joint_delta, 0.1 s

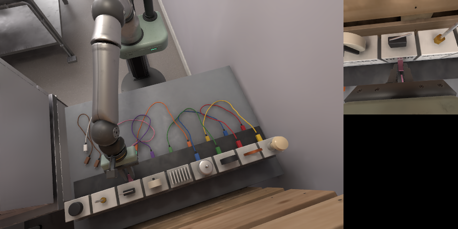R joints 6 50 -12 62 24 40 -26, 803 -135 132, 52 1 -86, 0 -100 -1, 13. Torso joints 470. Camera 873 6 804, -35 10 -93, 29 96 0

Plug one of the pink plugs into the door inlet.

R500499500501500501500519
